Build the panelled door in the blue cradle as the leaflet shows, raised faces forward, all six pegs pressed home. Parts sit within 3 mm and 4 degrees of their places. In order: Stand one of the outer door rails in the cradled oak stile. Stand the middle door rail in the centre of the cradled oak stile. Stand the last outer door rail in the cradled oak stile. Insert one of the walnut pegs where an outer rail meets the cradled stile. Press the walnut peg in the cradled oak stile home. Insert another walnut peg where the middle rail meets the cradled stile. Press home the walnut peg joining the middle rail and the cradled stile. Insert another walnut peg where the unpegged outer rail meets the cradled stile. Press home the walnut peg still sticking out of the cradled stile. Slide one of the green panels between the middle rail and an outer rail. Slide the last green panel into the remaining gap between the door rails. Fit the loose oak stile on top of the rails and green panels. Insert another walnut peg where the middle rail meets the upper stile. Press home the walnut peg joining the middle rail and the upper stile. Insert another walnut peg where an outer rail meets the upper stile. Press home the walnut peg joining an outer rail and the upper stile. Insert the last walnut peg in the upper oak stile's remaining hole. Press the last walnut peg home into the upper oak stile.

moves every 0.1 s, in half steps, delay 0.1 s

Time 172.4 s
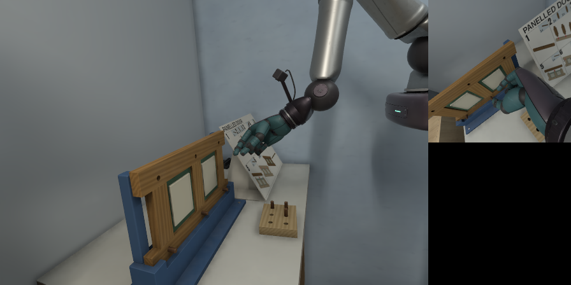C512 R514539394430556455457518589010t515529624i515565625m506543574r490540567l478539560e587425413

R518508503536460501500
R519508501534460500500
R520510503534462500500
R521510501534462500500
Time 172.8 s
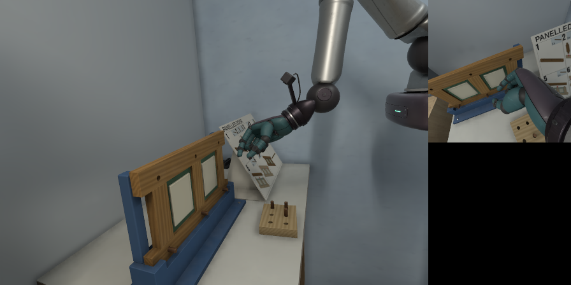C512 R516540394439564453441503581010t515529624i515565625m506543574r490540567l478539560e587425413

R521510501533462502500
R521510501533462502500e497502492
R521512501533462502500
R521512501535460503500
